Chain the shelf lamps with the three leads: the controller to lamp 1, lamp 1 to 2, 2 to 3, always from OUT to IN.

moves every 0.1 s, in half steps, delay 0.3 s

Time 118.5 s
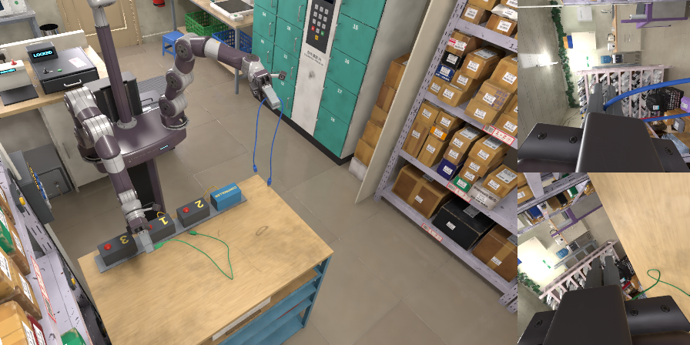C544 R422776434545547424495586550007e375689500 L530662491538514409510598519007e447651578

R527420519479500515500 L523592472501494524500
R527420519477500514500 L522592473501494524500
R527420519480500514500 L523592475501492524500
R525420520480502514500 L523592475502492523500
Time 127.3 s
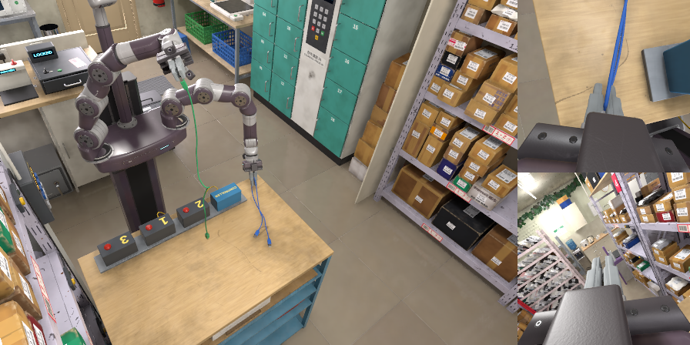C544 R456619470527497404410534474007e379651531 L518830569512587452403500474007e496712596

hold
hold
hold
hold
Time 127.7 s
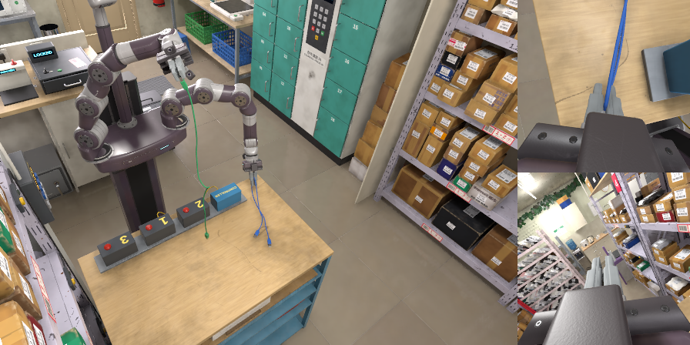C544 R456619470527497404410534474007e379651531 L518830569512587452403500474007e496712596

hold
hold
hold
R520506517496492496500 L497498500500500500525
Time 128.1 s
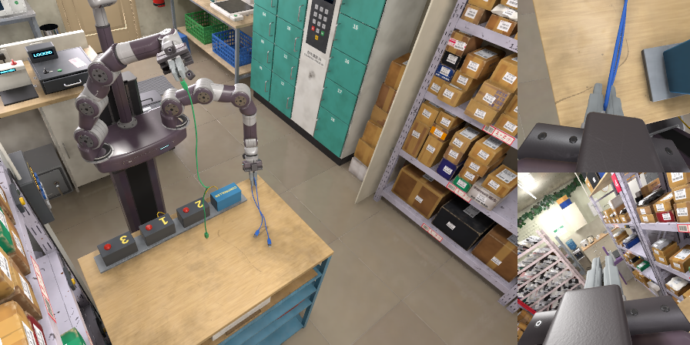C544 R456619470527497404410534474007e379651531 L518830569512587452403500474007e496712596

R546514533492486491500
R560518542490482490500
R564518543490482490500 L499496501
R564520543489480491500 L497482508
R562518543487480490500 L493468515
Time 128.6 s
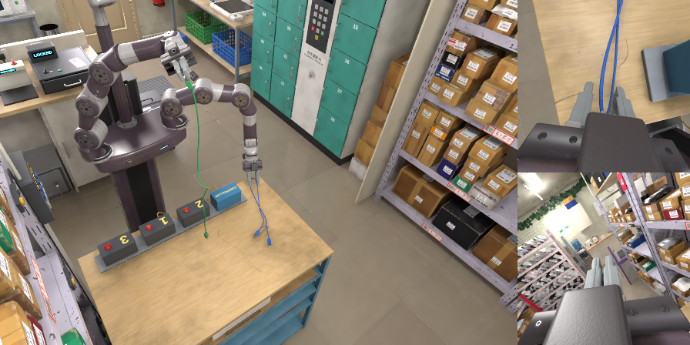C544 R463621474532492406413537467007e381652532 L518829569512587452403500474032e496712596

R559518543489480489500 L491462520
R560520545490480490500 L491460520
R559524543492482491500 L494456520
R555534539493482493500 L496452513
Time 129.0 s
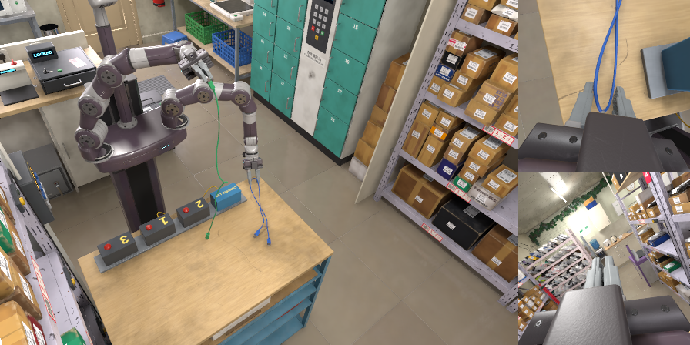C544 R477625483544482412421539453007e386655534 L518826571512587452403500474032e495707599

R535548525496484496500 L501444496499498501500
R511564509497488497500 L509434480499494501500
R486568491500492497500 L512430466500494503500
R469568480503496497500 L513432459500492503500
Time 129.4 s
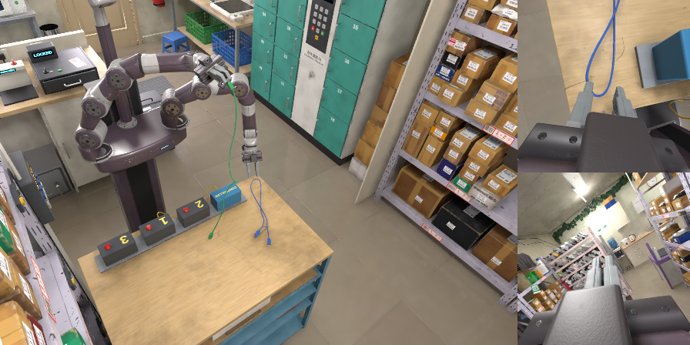C544 R490632492554475419430541441007e390659535 L517816574512587452403500474032e492698600

R462568475506498497500 L516434456501490501500
R461568474509498497500 L519438456501490501500
R457566470509500497500 L521442452500490503500
R450564465507500496500 L522446448500488503500
